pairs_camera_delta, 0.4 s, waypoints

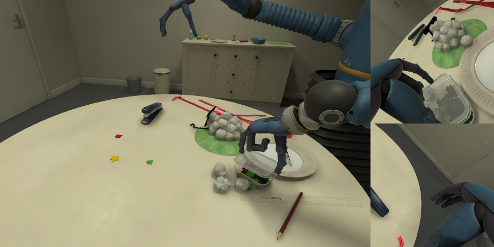R -24 -383 894, -2 88 48, -99 -9 14, 116, tips 15 -27 139, 23 111 142, 6 111 142, -11 111 137. L 203 97 572, -6 85 52, 69 41 -60, 63, tips 15 12 141, 14 -96 142, 7 -36 68, -9 -35 60. Camera 433, 2 -88 -48

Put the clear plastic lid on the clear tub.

R: position x=+0 y=+0 z=+0 rotation rx=-0.1 ry=+0.0 rz=+0.1 | L: position x=+0 y=+8 z=+2 rotation rx=+0.2 ry=+3.3 rz=-0.5 grip=-15 thumb thumb_x=+0 thumb_y=-7 thumb_z=+1 index index_x=+0 index_y=+8 index_z=+0 middle middle_x=+0 middle_y=+0 middle_z=+0 ring ring_x=+0 ring_y=+0 ring_z=+0
